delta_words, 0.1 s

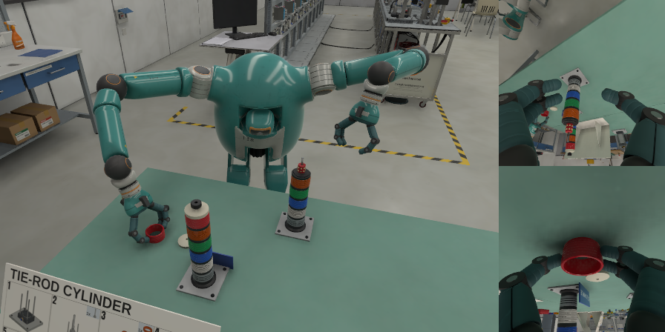R -286 731 746, 37 91 -21, 49 0 87, 50, tips 0 -34 136, 12 32 134, -12 33 135. L 323 509 899, -26 94 -22, 64 0 -77, 55, tips 0 36 134, 12 -36 135, -12 -35 135. Base. Camera 746, 0 54 84, 100 -1 0

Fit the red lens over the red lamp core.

R right 1 up 17 close 16t500506497i500495496m500494496 L right 0t500500500i500500500m500500500
